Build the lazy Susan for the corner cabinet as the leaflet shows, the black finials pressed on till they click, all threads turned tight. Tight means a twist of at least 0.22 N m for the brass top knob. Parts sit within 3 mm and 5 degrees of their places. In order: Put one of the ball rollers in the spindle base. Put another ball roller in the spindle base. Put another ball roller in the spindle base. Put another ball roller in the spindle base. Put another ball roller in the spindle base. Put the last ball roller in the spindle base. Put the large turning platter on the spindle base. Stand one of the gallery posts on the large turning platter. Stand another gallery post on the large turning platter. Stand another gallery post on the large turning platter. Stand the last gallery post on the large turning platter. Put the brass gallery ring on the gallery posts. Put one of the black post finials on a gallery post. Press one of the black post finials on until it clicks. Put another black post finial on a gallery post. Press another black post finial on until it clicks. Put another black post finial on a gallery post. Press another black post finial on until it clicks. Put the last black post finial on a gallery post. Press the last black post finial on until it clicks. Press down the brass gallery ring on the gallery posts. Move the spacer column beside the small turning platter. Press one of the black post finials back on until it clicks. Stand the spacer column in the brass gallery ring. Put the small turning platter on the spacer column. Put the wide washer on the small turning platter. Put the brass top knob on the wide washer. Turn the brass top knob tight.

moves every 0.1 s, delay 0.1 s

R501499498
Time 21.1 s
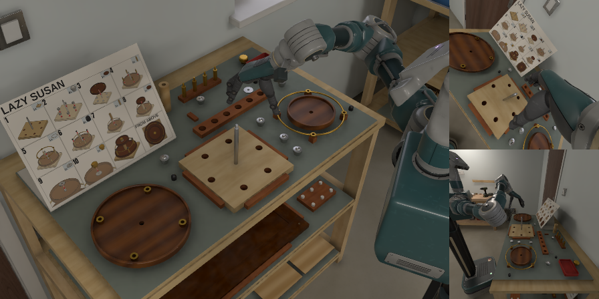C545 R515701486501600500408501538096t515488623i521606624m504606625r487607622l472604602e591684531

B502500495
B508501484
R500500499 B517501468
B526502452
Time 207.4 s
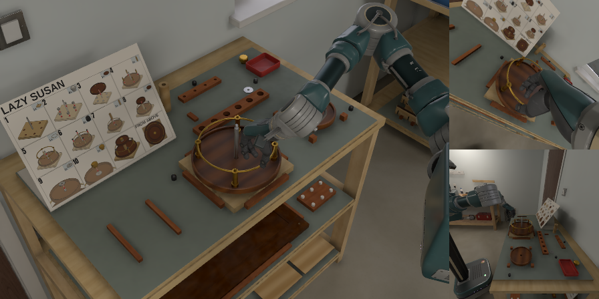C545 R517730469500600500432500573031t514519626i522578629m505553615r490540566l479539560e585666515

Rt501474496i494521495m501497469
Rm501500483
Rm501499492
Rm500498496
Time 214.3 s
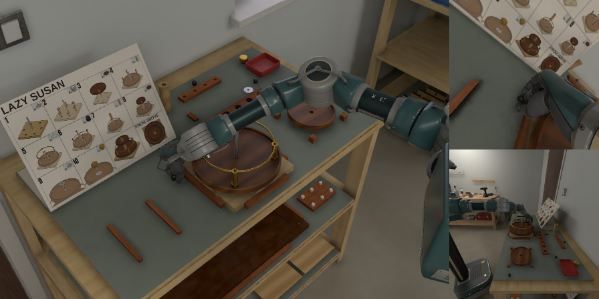C545 R462764486500600501432500573014t515527624i515567625m506543574r490540566l478539560e555689494

R501500499t500505500i501494500
Rt500504500i501493500
Rt500504500i501493500
Rt500504500i501491499
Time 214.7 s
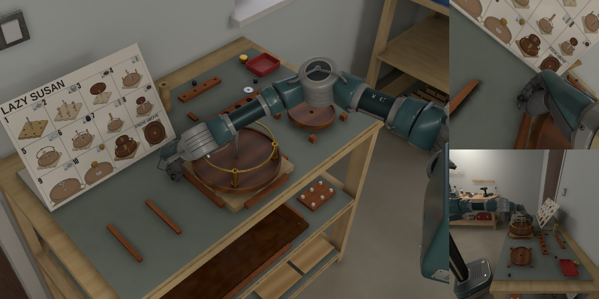C545 R462764486500600501432499573007t515532624i515564626m506543574r490540566l478539560e555689494

Rt500501500i501494499
Rt500505498i501491497m500500499r500500499
Rt501511496i502487495m500500497r500500497l501500497
R501498498t501514495i502485495
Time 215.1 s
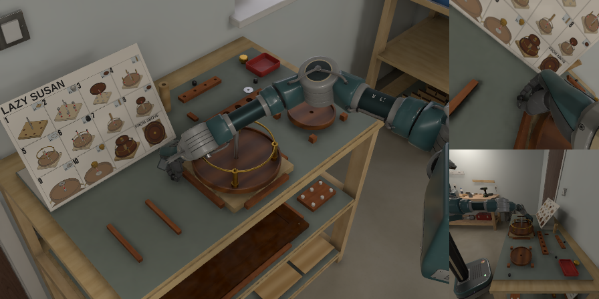C545 R462764486500600501432499573004t515533625i516561627m506543574r490540566l478539560e555689494

R501487498m500500497r500500497
R501472499m500500497r500500497l501500497e501483501
R502456499m500500497r500500497e504475503
R504448498m500500497r500500497
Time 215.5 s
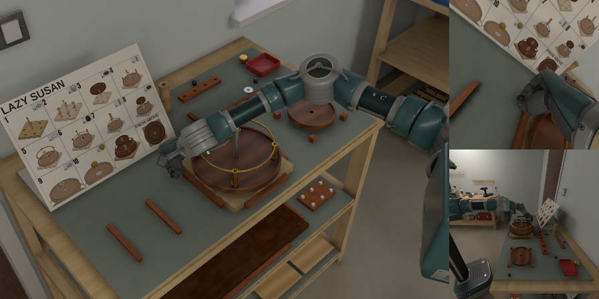C545 R462761485500600501432500573002t515534624i516559626m506544571r490540563l479539557e555686494

R512448494t501509498i502490497m500500497r500500497l500500498
R523454490t500506498i501494498m500500497
R536467485t500507498i501493498m500500497r500501498l500501499
R546480481t501509497i501492497m500501498l500501499
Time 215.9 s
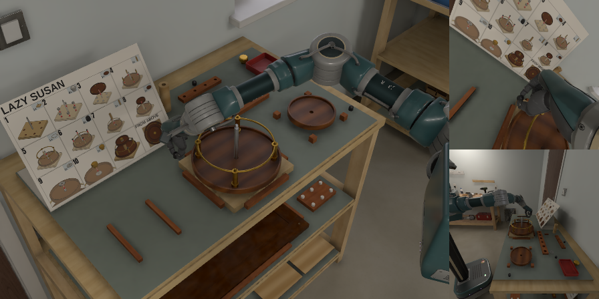C545 R467738484500600501432499573003t515533624i516559626m507544567r491540559l479539553e560674498

R552492479t501511497i501490497m500501498
R553497478t501512496i502489496m500501498r499501499l500501499
R552501478t501513496i502488496l500501499
R548501479t501514495i502486495r499501499
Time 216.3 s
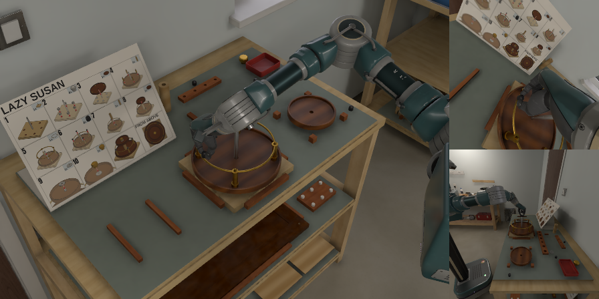C545 R488733476500600501432499573003t515534624i516559626m507545564r490541558l479540552e571669507

R537504484499500499500m500500499r500501499l500501499
R525505489
R513505494t501513496r500501499
Rt501509498i502491497r500501499
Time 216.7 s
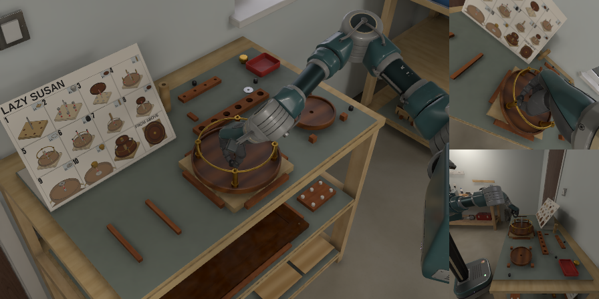C545 R504734470500600500432500573003t515534624i516559626m507545563r490542557l478542551e577669511

Rt501506499i501494499m500500501r500501500
Rt501507498i501494498m500499502r500500501l500499501
hold
Rm500499502r500499502l501499502
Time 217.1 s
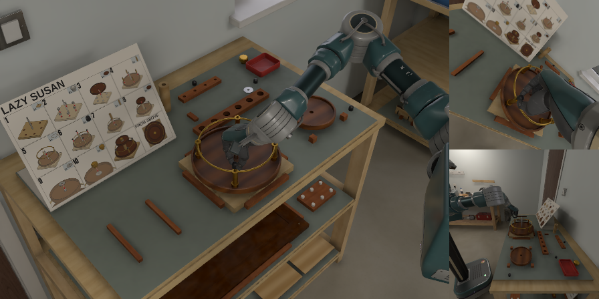C545 R505735470500600500432500573004t516534624i516560626m507545564r490543556l478542551e577669511

hold
hold
R500501499499500500500
R501502499497500499500
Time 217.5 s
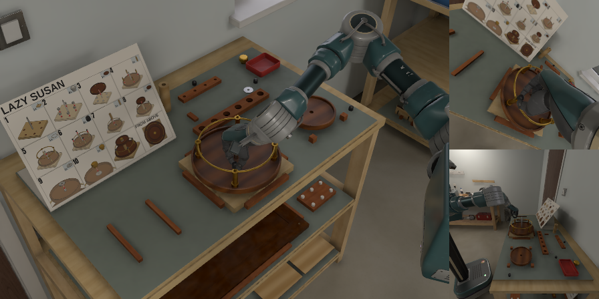C545 R505735470500600500432500573003t516534624i516560626m507544565r490542559l479541553e577669511

R501504500497500499500
R501505500498500499500
R501506499
R501506498
